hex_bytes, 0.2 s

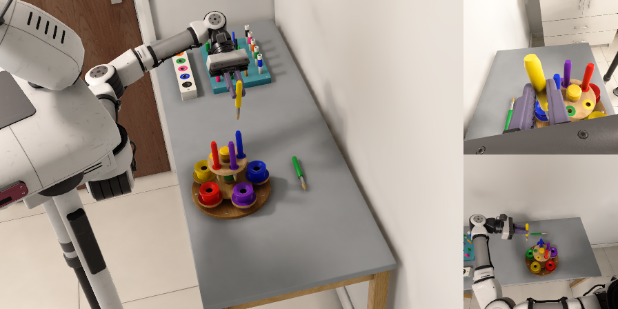R -83 1047 1413, 25 46 -85, -94 -8 -32, 16. Base. Camera 1334, -6 67 74, 100 10 0

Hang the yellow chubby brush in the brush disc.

67286A7228FC91C781EC7800800800
